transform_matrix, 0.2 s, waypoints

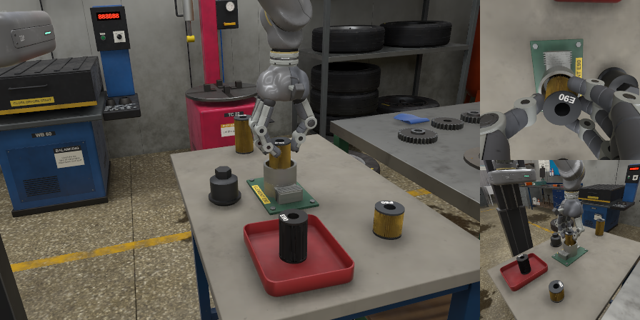R 618 88 127, -5 -1 -100, -100 -6 5, 43, tips 0 -32 175, 30 19 176, 0 34 179, -30 17 175. Camera 438 -731 429, 10 92 -38, 99 -12 -5
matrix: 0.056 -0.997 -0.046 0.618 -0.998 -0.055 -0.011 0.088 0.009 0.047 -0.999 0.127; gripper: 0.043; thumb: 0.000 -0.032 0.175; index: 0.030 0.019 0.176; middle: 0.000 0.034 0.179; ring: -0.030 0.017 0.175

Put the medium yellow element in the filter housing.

matrix: 0.056 -0.997 -0.044 0.619 -0.998 -0.056 -0.012 0.088 0.009 0.044 -0.999 0.111; gripper: 0.028; thumb: 0.000 -0.018 0.171; index: 0.030 0.016 0.175; middle: 0.000 0.012 0.173; ring: -0.030 0.016 0.175
